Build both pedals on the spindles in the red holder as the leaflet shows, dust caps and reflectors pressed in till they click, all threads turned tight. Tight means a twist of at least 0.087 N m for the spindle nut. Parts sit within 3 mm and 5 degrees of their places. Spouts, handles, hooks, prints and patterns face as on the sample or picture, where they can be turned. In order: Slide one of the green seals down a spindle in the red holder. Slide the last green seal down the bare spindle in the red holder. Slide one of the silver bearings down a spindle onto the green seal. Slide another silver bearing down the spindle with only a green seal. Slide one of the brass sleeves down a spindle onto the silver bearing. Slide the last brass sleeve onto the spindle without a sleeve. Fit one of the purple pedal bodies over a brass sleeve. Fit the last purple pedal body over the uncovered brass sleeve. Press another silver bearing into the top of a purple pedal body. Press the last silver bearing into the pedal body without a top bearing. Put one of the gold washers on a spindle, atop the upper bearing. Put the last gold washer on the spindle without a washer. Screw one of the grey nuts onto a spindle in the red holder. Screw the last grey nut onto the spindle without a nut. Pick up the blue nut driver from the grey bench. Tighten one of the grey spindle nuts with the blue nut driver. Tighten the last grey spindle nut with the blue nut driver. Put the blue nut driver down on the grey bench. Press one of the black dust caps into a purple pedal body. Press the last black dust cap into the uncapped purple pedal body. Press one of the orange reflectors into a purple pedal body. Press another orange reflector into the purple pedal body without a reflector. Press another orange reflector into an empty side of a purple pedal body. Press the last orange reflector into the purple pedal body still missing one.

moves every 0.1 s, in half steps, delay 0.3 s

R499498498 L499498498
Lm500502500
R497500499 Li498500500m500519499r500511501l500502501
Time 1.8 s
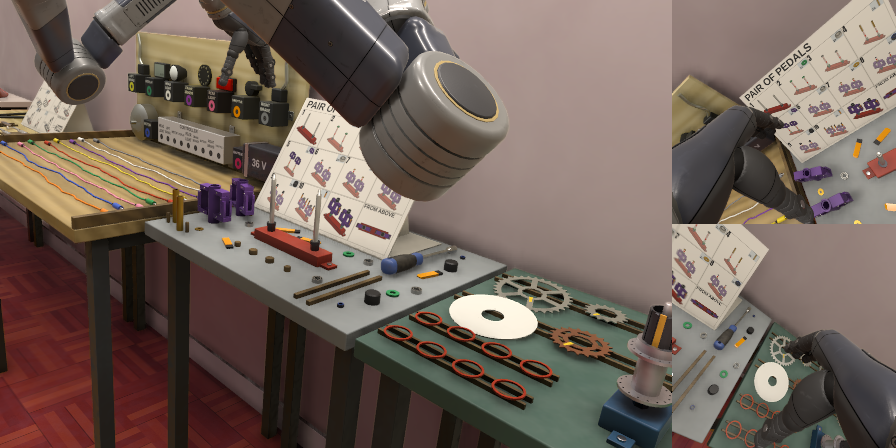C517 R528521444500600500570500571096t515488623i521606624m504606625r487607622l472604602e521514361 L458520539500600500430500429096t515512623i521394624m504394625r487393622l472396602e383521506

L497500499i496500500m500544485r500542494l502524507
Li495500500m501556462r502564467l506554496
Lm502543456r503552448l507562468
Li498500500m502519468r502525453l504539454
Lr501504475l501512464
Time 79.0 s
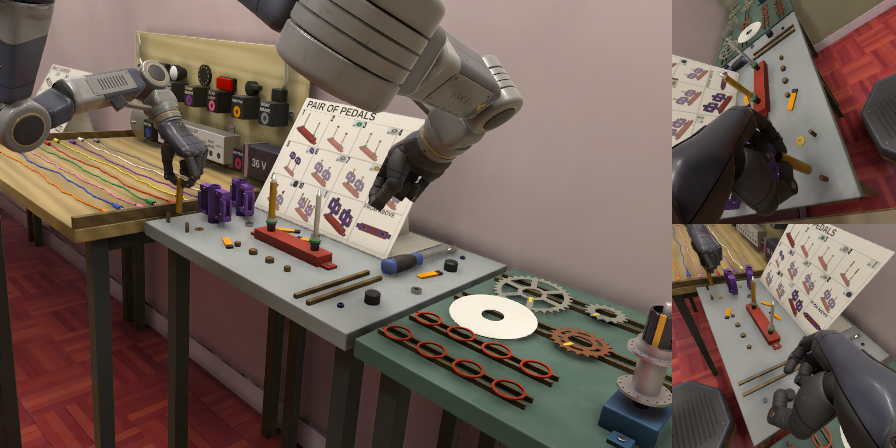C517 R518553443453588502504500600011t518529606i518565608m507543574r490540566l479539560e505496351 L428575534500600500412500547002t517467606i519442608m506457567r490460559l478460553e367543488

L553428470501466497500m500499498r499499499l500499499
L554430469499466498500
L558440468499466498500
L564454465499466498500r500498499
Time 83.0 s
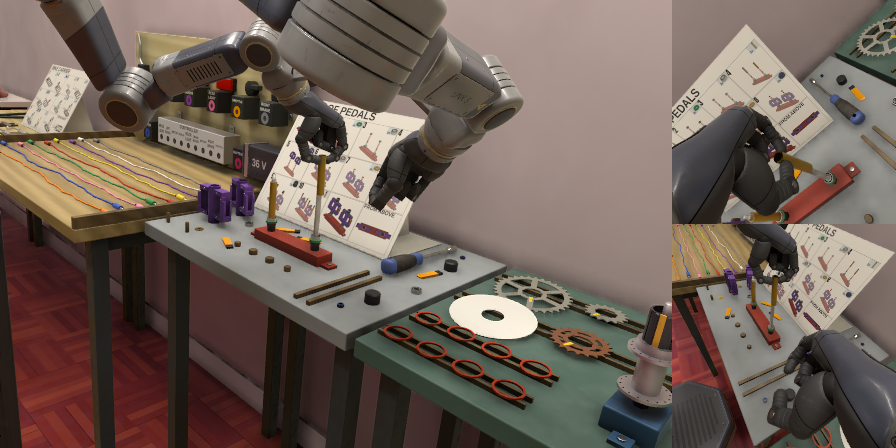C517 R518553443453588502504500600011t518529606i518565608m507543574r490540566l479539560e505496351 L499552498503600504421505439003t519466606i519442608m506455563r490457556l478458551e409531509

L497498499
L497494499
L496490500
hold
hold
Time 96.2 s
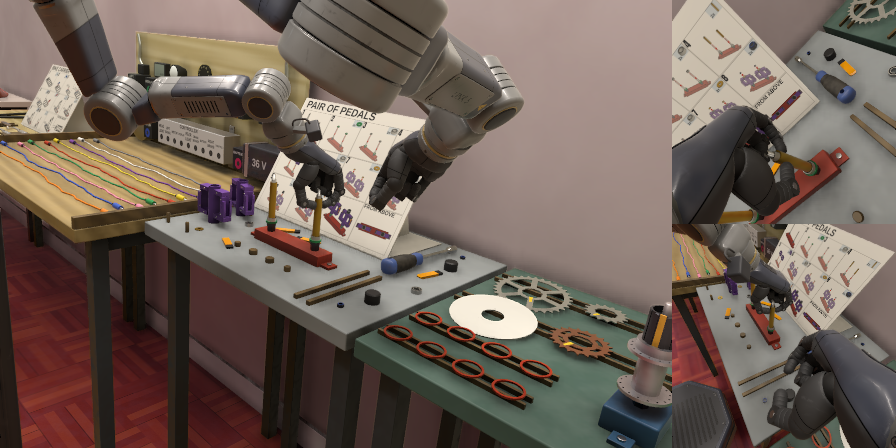C517 R519553443453588502504500600011t518529606i518565608m507543574r490540566l479539560e505496351 L499572498499600504421502439007t519469607i519440608m506455563r490457556l478458551e405535506

L497440499t500499499m500501507l501501503e523484514
L497454497m500500505r500500504l501502504e519488510
L497472499r500500502e511492506
Lr500500502l501501503
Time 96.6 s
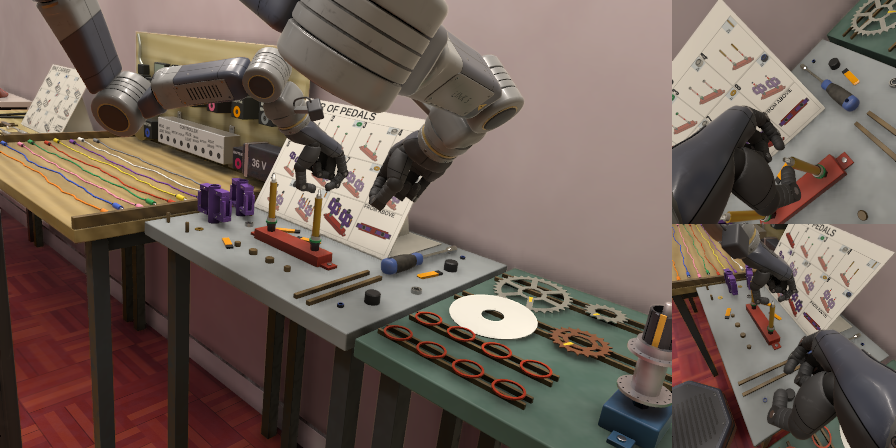C517 R519553443453588502504500600011t518529606i518565608m507543574r490540566l479539560e505496351 L499561497499600505421502439011t518472607i518435608m506457570r490459561l478460555e408532508

Ll500500502
Lr500500502
Lr500501501
Lr500501501
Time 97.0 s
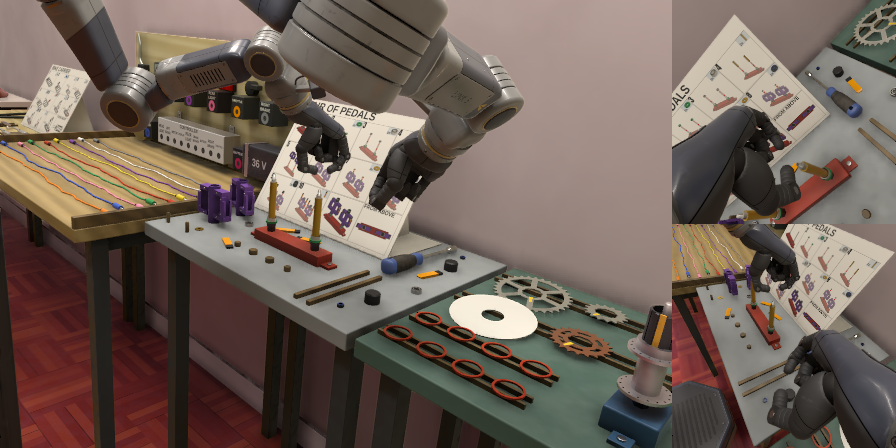C517 R519553443453588502504500600011t518529606i518565608m507543574r490540566l479539560e505496351 L499556497499600505420502439011t518472606i518435608m506457574r490459565l479461559e410531509

Lt500500501i499499501m500500501
Lt500506509i499491510m499499512
Lt500521517i501476517m498486535
Lt499532516i503466514m499456548
Lt500531509i506473506m501442538
Lt498522501i505486500m502453517
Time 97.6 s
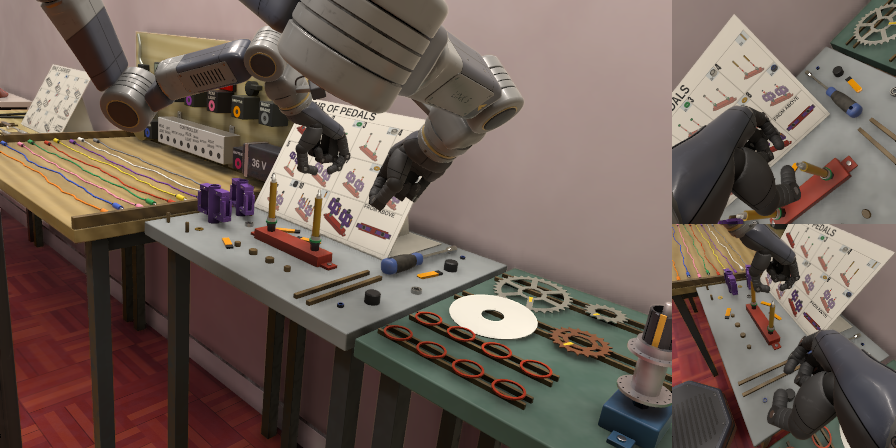C517 R519553443453588502504500600011t518529606i518565608m507543574r490540566l479539560e505496351 L499556497499600505421502439017t518475611i517429615m506457581r490460566l478461559e410531509

Lt498511498i504494499m502473502
hold
Li501498499
hold
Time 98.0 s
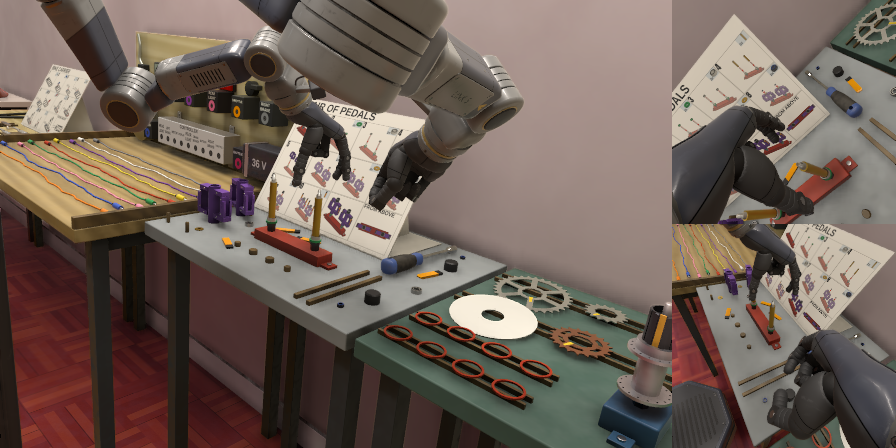C517 R519553443453588502504500600011t518529606i518565608m507543574r490540566l479539560e505496351 L499556497499600505421502439096t517509624i523397625m506400626r490460566l478461559e410531509

L493498505t500487502i500507501m500508500
L488498513t500485501i500511500m500512500
L478500526t500485501m500511500
L467500540499502498500t499489500m500512500
